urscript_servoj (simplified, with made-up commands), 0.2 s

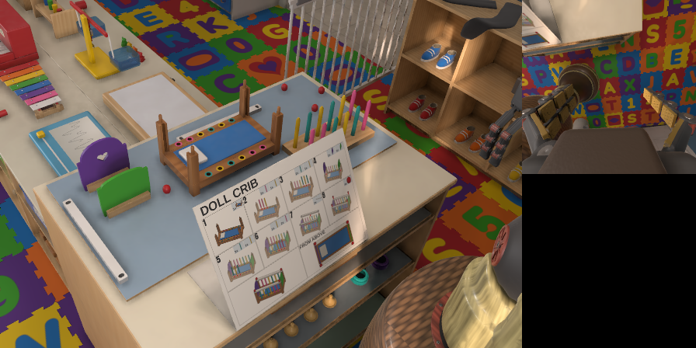R joints 56 13 27 103 0 37 -56, 311 -425 307, 0 0 -100, 0 -100 0, 132. Torso joints 360. Base. Camera -82 520 1037, 58 -42 -70, -55 -84 5
servoj([0.9813, 0.2292, 0.4689, 1.8049, 0.0001, 0.6382, -0.9810])
rq_move(0)
set_torso([0.360])
set_base([0.000, 0.000, 0.0000])

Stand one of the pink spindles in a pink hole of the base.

servoj([0.9755, 0.2278, 0.4691, 1.8065, -0.0038, 0.6373, -0.9725])
set_base([0.022, 0.012, -0.0011])
